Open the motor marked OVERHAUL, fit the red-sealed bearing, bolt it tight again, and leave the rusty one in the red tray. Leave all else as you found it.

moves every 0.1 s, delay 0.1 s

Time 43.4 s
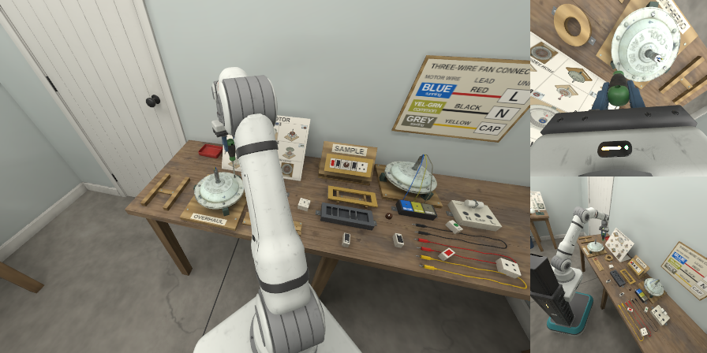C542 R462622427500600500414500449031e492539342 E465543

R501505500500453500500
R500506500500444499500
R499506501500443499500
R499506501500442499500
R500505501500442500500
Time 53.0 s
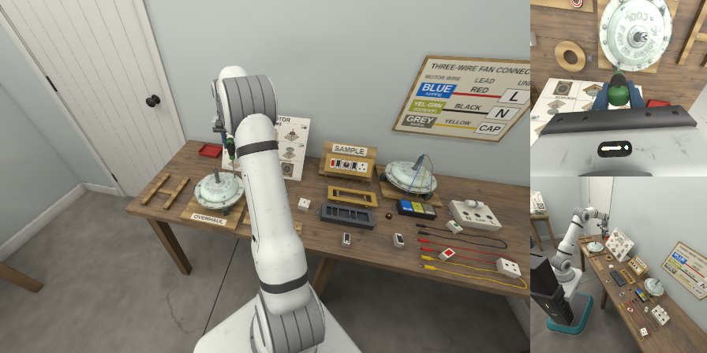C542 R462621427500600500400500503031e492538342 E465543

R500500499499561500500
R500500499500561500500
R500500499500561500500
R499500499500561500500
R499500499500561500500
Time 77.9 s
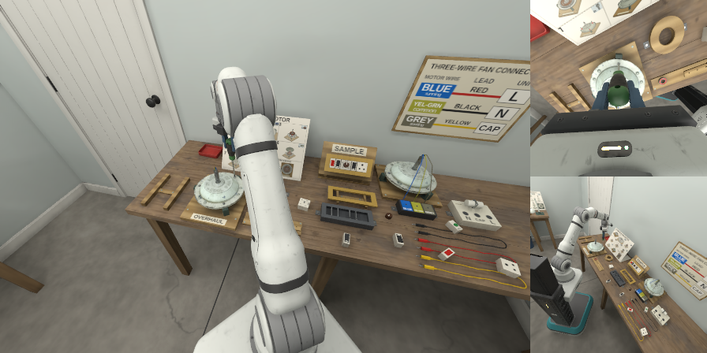C542 R462622427501600500591500458031e491539342 E465543

R500504499500438500500
R500504499499438500500
R500504499499438500500
R500504499499437500500
R500504499499437500500
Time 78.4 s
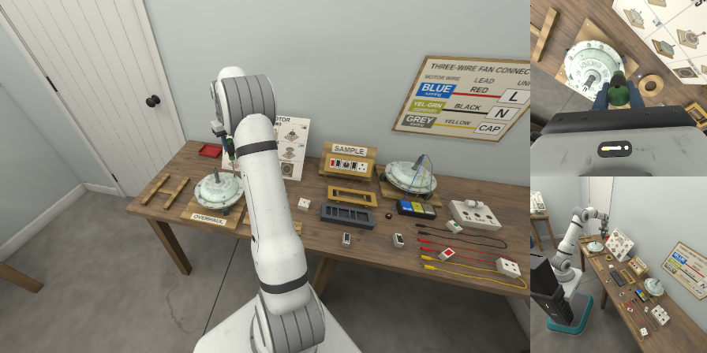C542 R462622426501600501578499563031e492538341 E465543

R500504499499438500500
R500504500499438500500
R500504500499438500500
R500504500499438500500
R500504500499438499500
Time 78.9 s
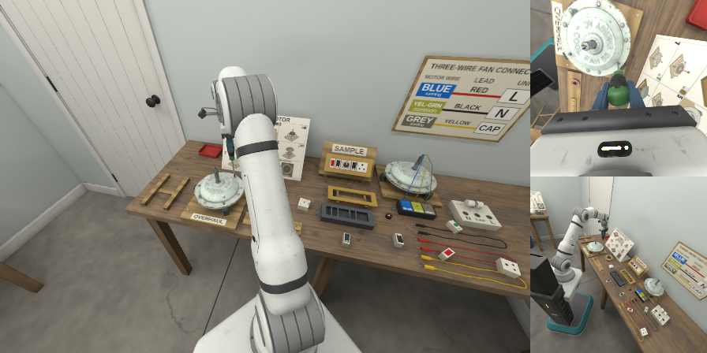C542 R462622427500600501477499597031e492538341 E465543

R500504500499438499500
R500504500499438499500
R501504500500438500500
R501504500500442500500
R500504500500462499500
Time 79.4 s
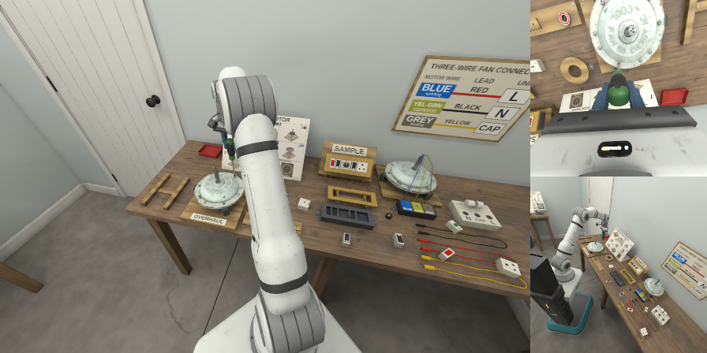C542 R462622427500600501405500532031e492538342 E465543

R500504500499485499500
R500504500
hold
R500503499
R500496499
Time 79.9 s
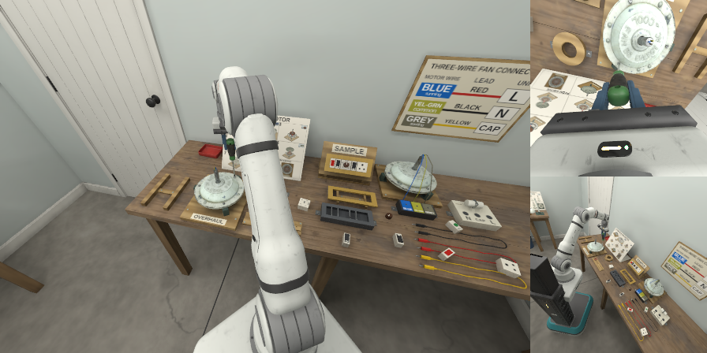C542 R462622427500600500401500488031e492538342 E465543

R500490499500502500500
R500487499500514500500
R500490499500529500500
R500492500499543500500
R499492500499553500500
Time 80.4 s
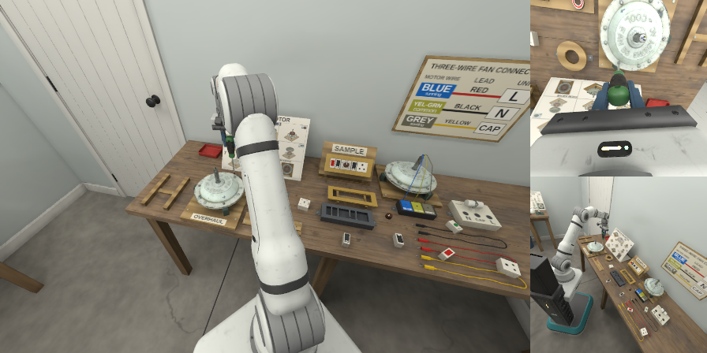C542 R462618427500600501400500510031e492537341 E465543

R495492501500557500500
R490494502500558500500
R486496504500559500500
R483498505500559501500
R481499505500559501500
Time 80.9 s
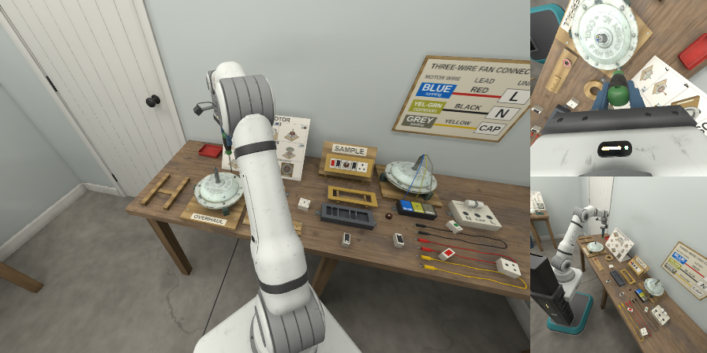C542 R459614427500600500457500590031e490539341 E465543

R481498504499559501500
R481498504499559500500
R480499503500559500500
R480499501500559500500
R481499498500559501500
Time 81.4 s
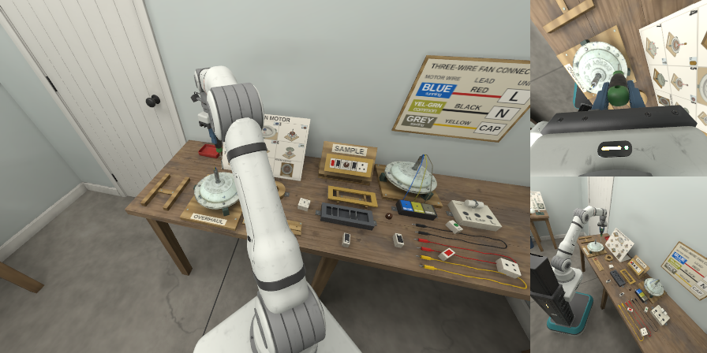C542 R448614429501600500559500581031e485543345 E465543

R481499496500559501500
R481499495500559501500
R481500494499559501500
R482500493499559501500
R483500492500559500500
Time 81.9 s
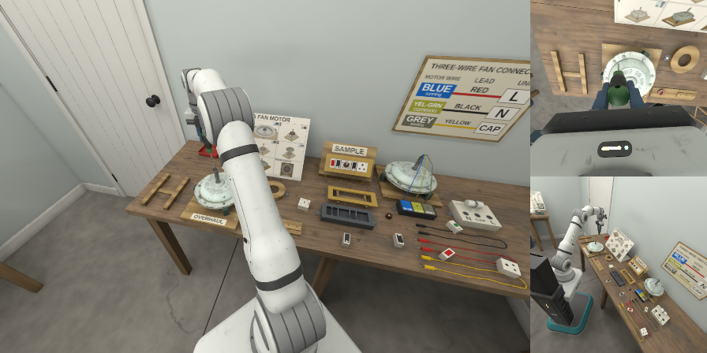C542 R438614427500600500599500486031e481545345 E465543

R484499490500559500500
R487500487500559500500
R489501485500559501500
R490501484500559501500
R490500484499558501500
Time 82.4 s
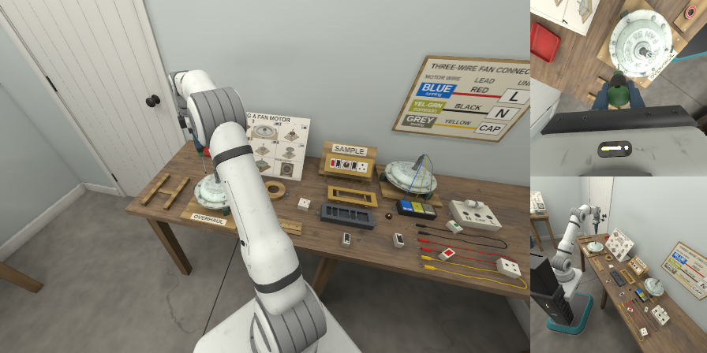C542 R430614421500600500534500406031e477544341 E465543

R490500484499557500500
R491500485499555500500
R493500488500544500500
R495500492500530500500
R498501496500516500500
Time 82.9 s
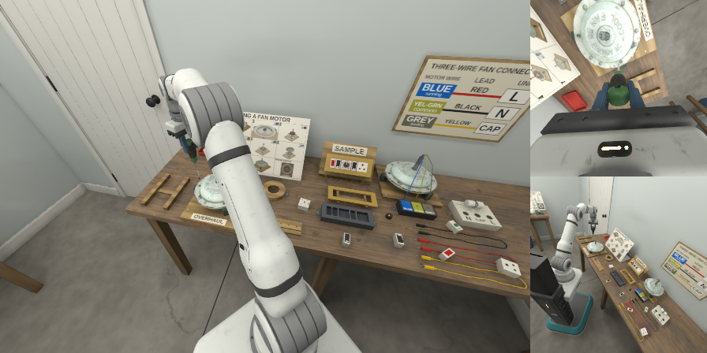C542 R426614414500600500441500419031e476540337 E465543

hold
hold
hold
R499506499
R498512498
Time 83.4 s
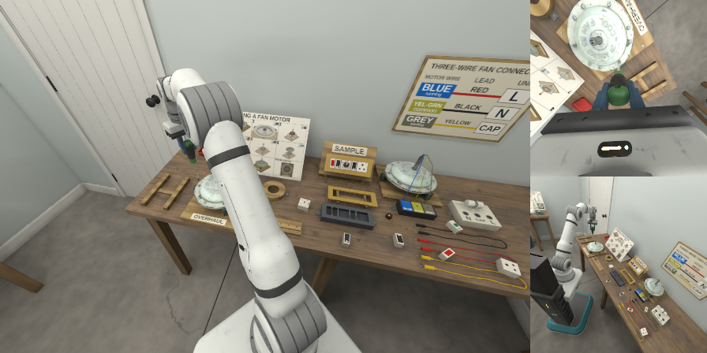C542 R425615412500600500430500429031e476540336 E465543

R498515498
R499514499
R500512500
R500511500500496500500
R500506500500477500500
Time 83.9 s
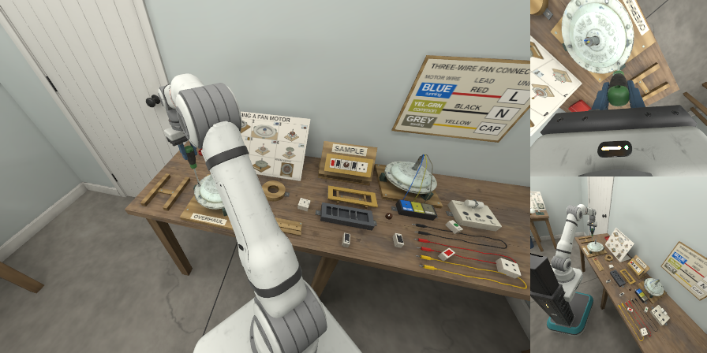C542 R424622412500600500430500429031e475541337 E465543

R499505499500456500500
R499505500500445500500
R499505500500442500500
R499504499500442500500
R499504499500443500500
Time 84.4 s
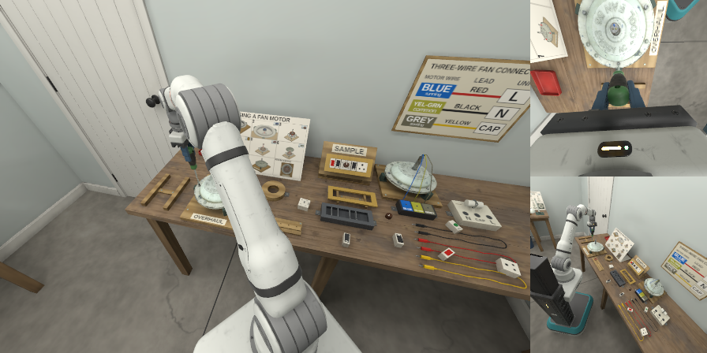C542 R424623412500600501497501400031e475541337 E465543

R499504499500443500500
R499504499499442500500
R499504499499442500500
R499504499499442500500
R500504499499443500500
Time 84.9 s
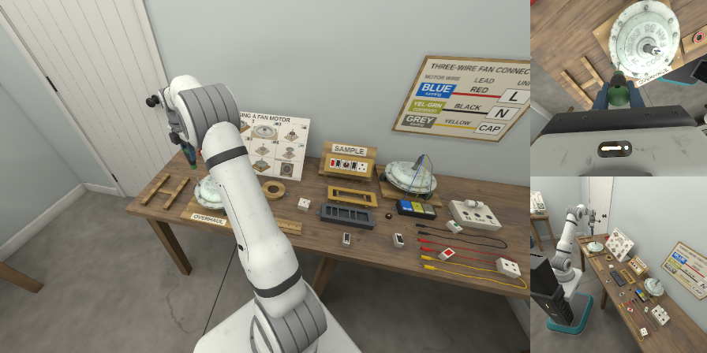C542 R424623412500600501585500447031e475541337 E465543

R500504499499443500500
R500504499499442500500
R500504499499442500500
R500504499499442500500
R500504499499443500500
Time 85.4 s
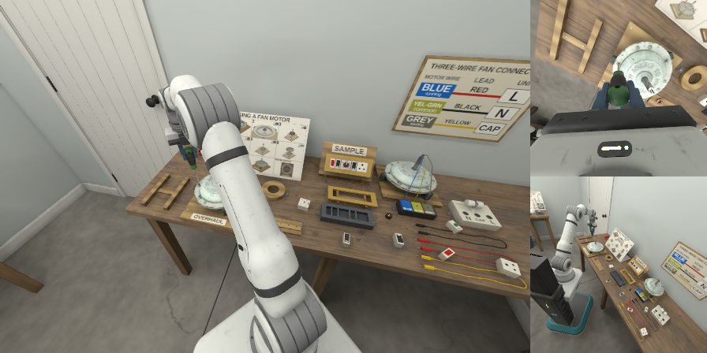C542 R424622412500600501588499547031e475541337 E465543

R500504499499443500500
R500504499499442500500
R500504499499442500500
R500504500499443500500
R500504500499443499500
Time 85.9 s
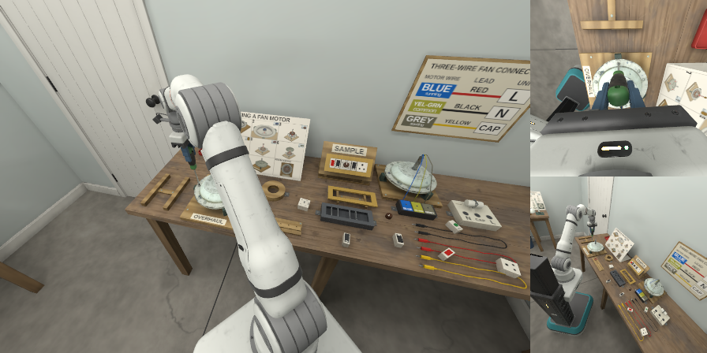C542 R425622412500600501503499600031e475540336 E465543

R500504500499442499500
R500504500499442499500
R500504500499443500500
R500504500499443500500
R500504499500442499500
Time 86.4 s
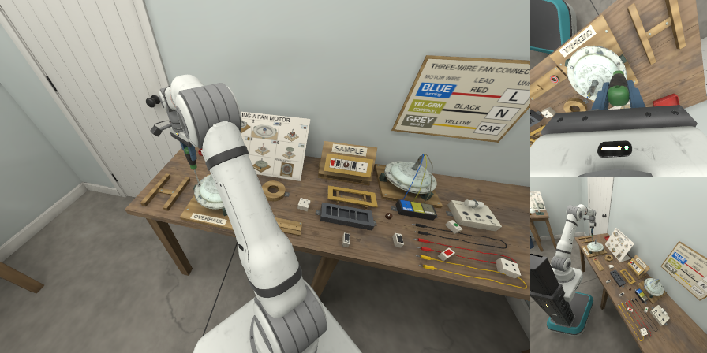C542 R425622412500600501415499553031e475541337 E465543

R499504499500442499500
R499504500499446499500
R500504500499466500500
R500504500499487500500
hold
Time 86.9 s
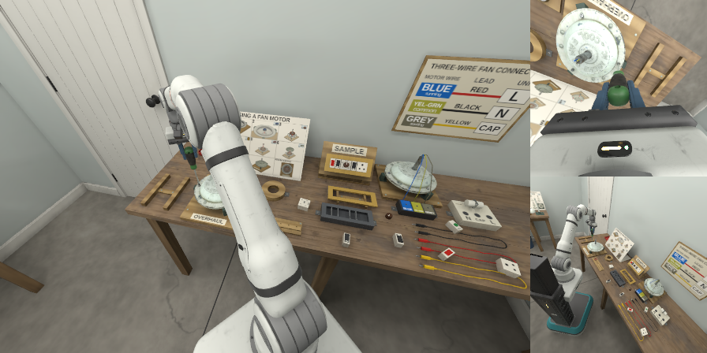C542 R424622412500600501406500465031e475541337 E465543

hold
R500498499
R500494499500504500500
R501493499499525500500
R501496499499547500500
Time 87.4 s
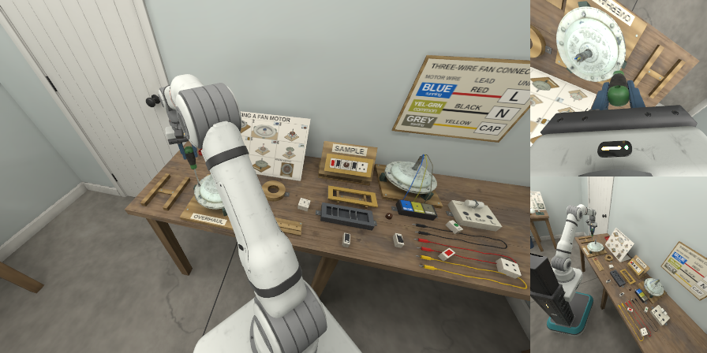C542 R425622412500600500406500465031e475541336 E465543

R501499500500559500500
R500500500500561500500
R500499499500561500500
R501500499500561500500
R500500499500561500500
